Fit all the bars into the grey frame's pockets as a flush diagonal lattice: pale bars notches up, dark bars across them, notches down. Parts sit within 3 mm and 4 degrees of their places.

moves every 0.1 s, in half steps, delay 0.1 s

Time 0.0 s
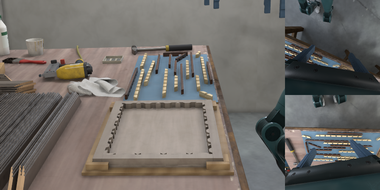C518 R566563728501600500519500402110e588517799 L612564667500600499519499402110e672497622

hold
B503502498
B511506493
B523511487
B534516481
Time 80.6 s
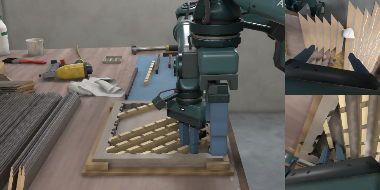C518 R526624519501600500434501575020e534552592 L523565401499600499494499400110e587533368

R500490500
R500472500
R503448510500496500500
R508426529500490500500
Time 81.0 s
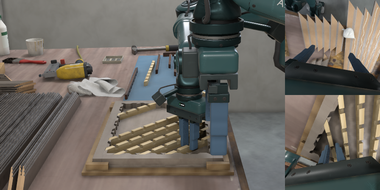C518 R526618520500600500433500574020e534549593 L523564401499600499494499400110e587533368

R515426559500480500500e532450560 Le499500502
R519448590501468498500
R524472611501460498500
R526488618501458498500
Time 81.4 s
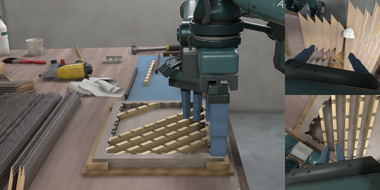C518 R529606534500600500421500561020e541542605 L523565401499600499494499400110e587534368

R526498621503458500500
R526502621503456500500
R526502621501456498500
R528500619501458498500
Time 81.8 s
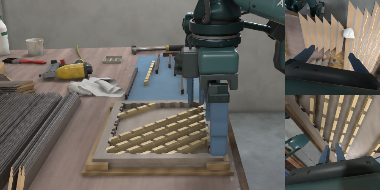C518 R534605560500600500406500533020e563542626 L523564401499600499494499400110e587533368

R528500619501458498500
R528500619501458498500
R526500618503456500500
R526500618503456500500
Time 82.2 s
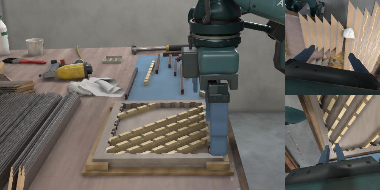C518 R540605586500600500400500502020e593544636 L523564401499600499494499400110e587533368

R526500618501456498500
R528500619501456498500e586510490
R525502612501460498500e570510488
R522502600501464498500e548512489
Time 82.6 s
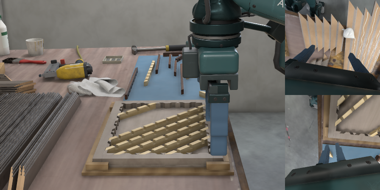C518 R546605612500600500405500470020e615545636 L523565401499600499494499400110e587533368

R518504576503472500500e533504493
R511506548503482500500
R503510525500490500500
R500518510500496500500
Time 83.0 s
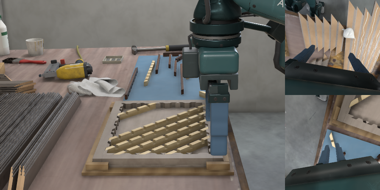C518 R549606626500600500412500453020e623547634 L524564401499600499494499400110e587533368

R500520503
R500516500
R500512500
hold
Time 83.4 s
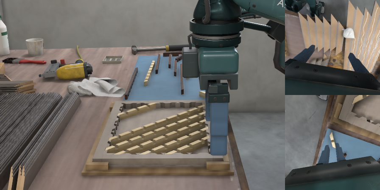C518 R549610627500600500412500453020e623546634 L523564401499600499494499400110e587533368

R498504499
hold
hold
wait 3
R500506500
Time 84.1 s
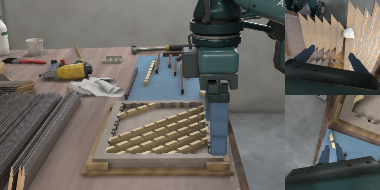C518 R549611627500600500412500453020e623546634 L523564401499600499494499400110e587533368

R501514498
R501526498498498499500
R500534500
R499536502
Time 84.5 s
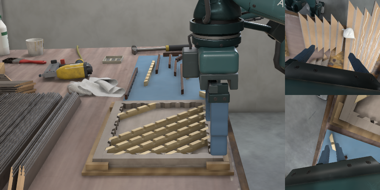C518 R549615627501600500412500452020e622546634 L523564401499600499494499400110e587533368

R502536501
R500528500
R500516500
R500508500
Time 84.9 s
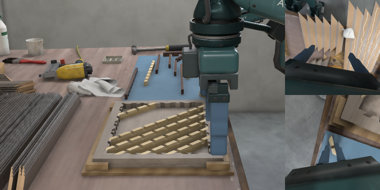C518 R549622627501600499412500452020e621546635 L523564401499600499494499400110e587533368

R500502500500500500480
hold
hold
hold
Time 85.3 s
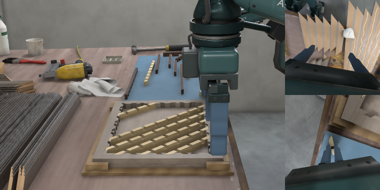C518 R549622627501600500412500452011e620546635 L523564401499600499494499400110e587533368

R500498500
R500482500
R500460497499502502500
R497436475499508502500e511508496
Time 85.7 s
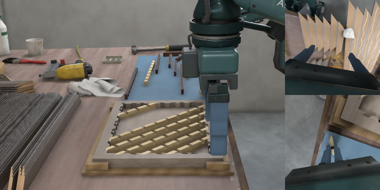C518 R549619627500600499412500452011e621546635 L523564401499600499494499400110e587533368

R493422447500518503500e501510498
R488440413499528504500
R483468387498536503500
R481490373498542503500
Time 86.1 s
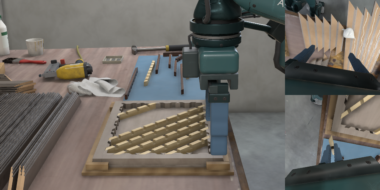C518 R547606613498600499406498467011e621547635 L524564401499600499494499400110e587533368

R480498371498542506500
R481500370497542508500
R482500371497542508500
R481500373500544507500e359484484 Le500500500
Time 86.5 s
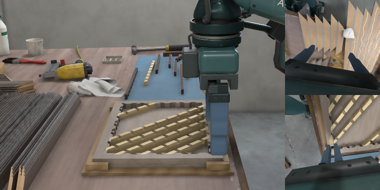C518 R543605585494600500400494498011e604544637 L524564401499600499494499400110e587533368

R480500371500544507500e341482467
R480500371500542507500e332486440
R482502371498542506500e336488418
R482500371499544504500
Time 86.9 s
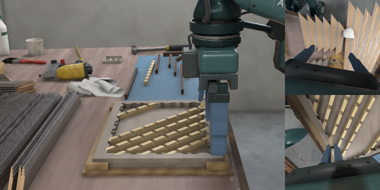C518 R539605557490599504405489529011e570541629 L523564401499600499494499400110e587533368

R482500371501544506500
R482502371501544506500
R484502375501542506500
R486506386501538506500e432506371
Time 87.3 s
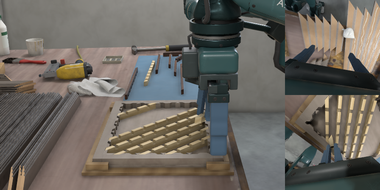C518 R536606529488599509420485558011e539541603 L523564401499600499494499400110e587533368

R488510403502532504500e454506392
R493514437500522503500e476510426
R495518466499512502500e489512462
R497522488
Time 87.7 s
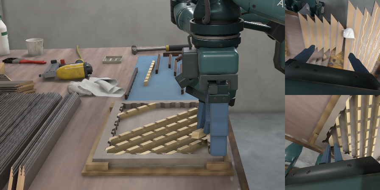C518 R534608512488598513434482573011e528543579 L523564401499600499494499400110e587533368

R500522497
R500520500
R500514500
R500508500
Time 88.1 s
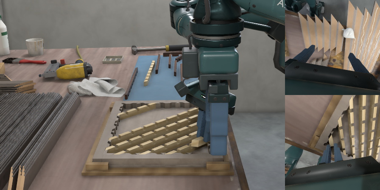C518 R534613511488598513434483573011e528546577 L523564401499600499494499400110e587533368

R499506502
hold
hold
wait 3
R499510502500502500500
